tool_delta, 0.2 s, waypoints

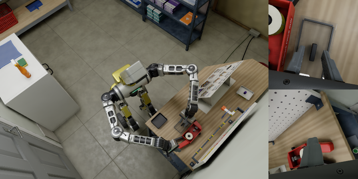R 170 1424 250, 66 74 -8, -70 58 -42, 0. L 235 1515 471, -24 94 -24, -70 0 72, 36. Base. Camera 1544, -9 88 46, 99 10 0

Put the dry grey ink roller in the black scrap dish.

R500500500500500500501 L507492477 B500500500
